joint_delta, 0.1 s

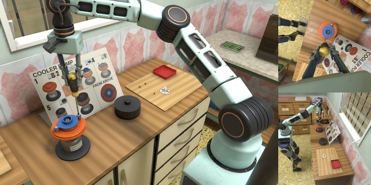R joints 14 61 87 67 116 -99 -75, 573 213 1183, 2 -2 -100, 78 63 0, 31. Torso joints 445. Base. Camera -81 547 1637, 56 -59 -59, -71 -70 3

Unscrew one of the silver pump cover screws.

R500531538496466478232491 T501 B500500500
